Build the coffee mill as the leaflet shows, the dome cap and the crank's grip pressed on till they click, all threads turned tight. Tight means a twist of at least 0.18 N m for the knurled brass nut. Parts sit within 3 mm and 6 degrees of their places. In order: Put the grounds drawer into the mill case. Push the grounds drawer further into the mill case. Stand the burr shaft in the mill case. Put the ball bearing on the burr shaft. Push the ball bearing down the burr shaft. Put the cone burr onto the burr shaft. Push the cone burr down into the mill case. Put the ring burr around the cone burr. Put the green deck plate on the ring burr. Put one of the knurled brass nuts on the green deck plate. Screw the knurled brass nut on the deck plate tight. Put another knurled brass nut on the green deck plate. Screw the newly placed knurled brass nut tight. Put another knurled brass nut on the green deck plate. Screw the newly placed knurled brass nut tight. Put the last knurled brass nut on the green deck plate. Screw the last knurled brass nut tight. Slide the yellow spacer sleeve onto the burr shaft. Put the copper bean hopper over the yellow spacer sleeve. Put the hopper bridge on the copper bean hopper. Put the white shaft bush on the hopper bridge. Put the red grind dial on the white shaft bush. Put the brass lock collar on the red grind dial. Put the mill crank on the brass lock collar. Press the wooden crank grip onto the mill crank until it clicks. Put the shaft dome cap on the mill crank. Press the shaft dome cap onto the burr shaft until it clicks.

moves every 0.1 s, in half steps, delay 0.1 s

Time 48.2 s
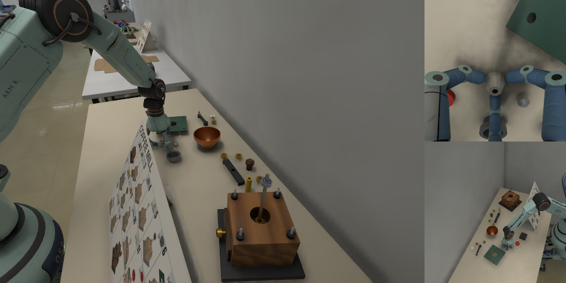C535 R445633434500600500599500512033t500476633i522513633m479512633e419507380

Rt500502500i496498500m505498500
Rt500503500i496497500m505498500
Rt500503500i496497500m505497500
Rt500499499i499500499m501499499
R500502500t500501498i496498497m504497497
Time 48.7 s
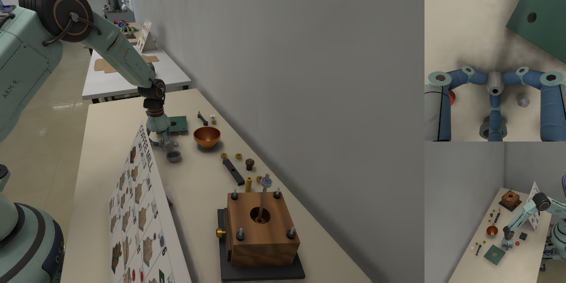C535 R445633434500600500599500512024t500479633i518510633m483510633e419507380

Rt500504496i493496495m507496494
Rt500506497i491495495m509495494
R500496500
R501478498
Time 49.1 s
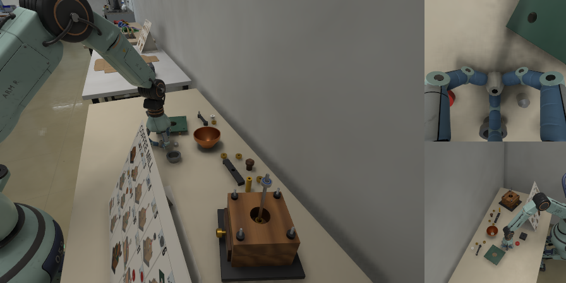C535 R445633434500600500599500512023t500479632i517510632m484509632e419507380

R506456492500502500500m509496495
R521436473
R538428452501504502500i493495495
R547430439
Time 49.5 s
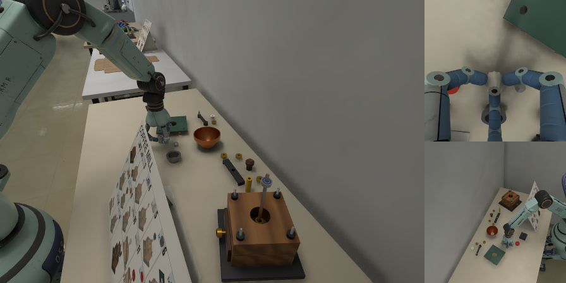C535 R447625431500600500599500511023t500479632i517510632m484508632e418502375

R551434431498506501500
R555436430498506499500
R555440430498506501500
R554442428498506501500
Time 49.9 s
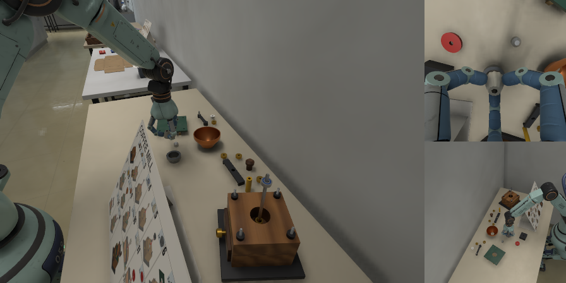C535 R458610417500600500600500507023t500479632i517510632m484508632e418492362

R554442428500506500500
R554442428500508500500
R557442425498508499500
R557444425498508499500
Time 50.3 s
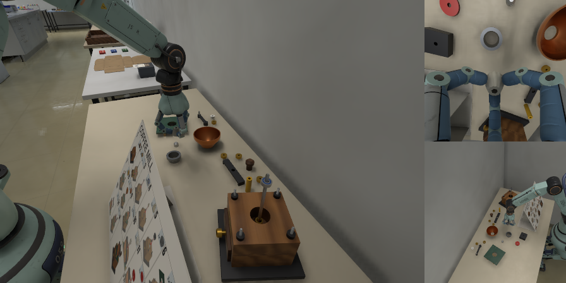C535 R470597401499600501600501502023t500479632i517510632m484508632e416487351

R556444428498508501500
R557444425498508501500
R557446425500508500500
R557448425500508500500
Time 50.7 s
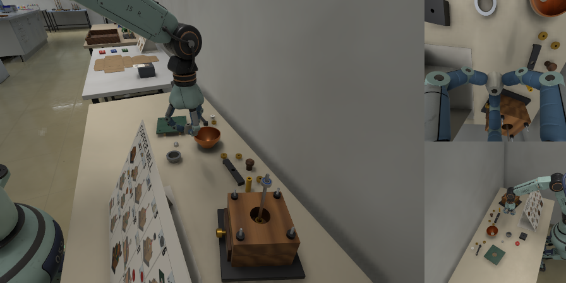C535 R483584385499600500600501496023t500479632i517510632m484508632e416484344

R557448423498506499500
R559450423498506499500
R559450423498508501500
R560454420498508501500
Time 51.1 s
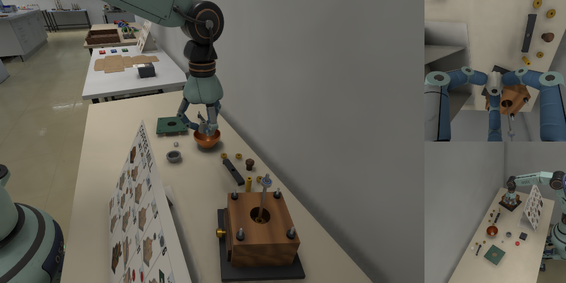C535 R495573368500600500600500491023t500479632i517510632m484508632e418484339

R560458420499508498500
R561462422499506498500
R564464419498506501500
R565474417498506501500
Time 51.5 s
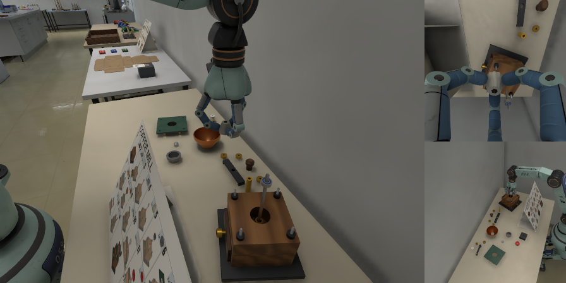C535 R508564351500600500599500485023t500479632i517510632m484508632e424487335

R565486417499506498500
R557504425499504498500
R548520436
R532528460498502501500i493494495m509497495
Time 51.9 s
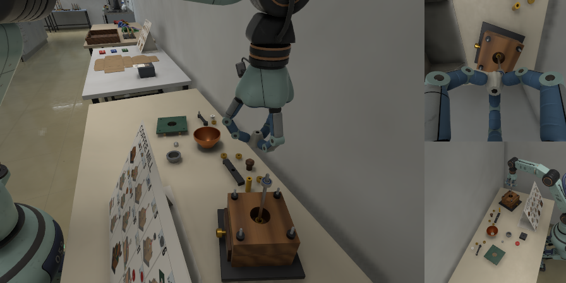C535 R522560333499600500598501481023t500479632i517510632m484508632e436495329

R517530480
R505518494
Rt500504498i496496497m506498497
hold
